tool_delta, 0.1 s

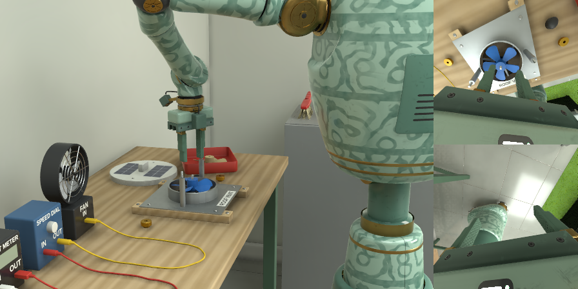R 602 554 1761, 0 100 0, 97 0 25, 110. L -69 419 1421, 0 100 0, 78 -1 62, 42. Base. Camera 545, 0 27 96, 100 1 0

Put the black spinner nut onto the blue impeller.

R500500500 L530527477501499446500 B500500500
